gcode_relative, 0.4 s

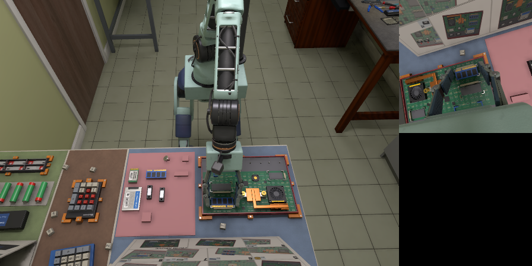R 612 17 902, 43 -1 -90, -2 -100 0, 73. Base. Camera 922 -45 1648, -60 0 -80, 2 100 -2

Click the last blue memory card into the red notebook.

G91 G1 X-15.5 Y-31.9 Z21.5 A0.1 B-0.8 C-13.5 S65.8
